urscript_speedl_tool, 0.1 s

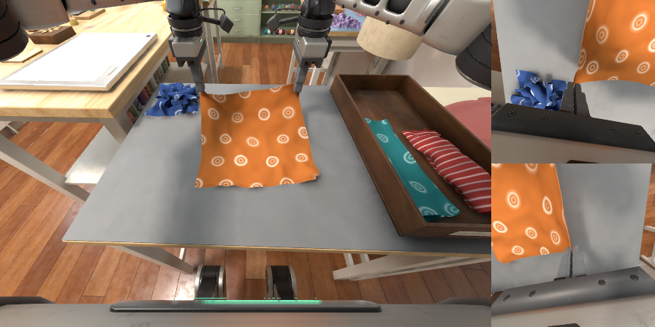R 142 252 456, -1 100 0, 2 0 100, 2. L -124 253 459, 0 100 0, -1 0 -100, 2. Base. Head 0 53. Camera 352, 0 80 61, 100 0 0

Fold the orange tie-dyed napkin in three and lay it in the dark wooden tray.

speedl(in_tool([0.000, 0.027, 0.006, 0.01, -0.04, -0.04]), a=5) # right
rq_move(255) # right
speedl(in_tool([0.001, -0.026, 0.002, 0.00, 0.00, 0.00]), a=5) # left
rq_move(242) # left
set_base([0.000, 0.000, 0.00])
set_head([0.00, 0.00])
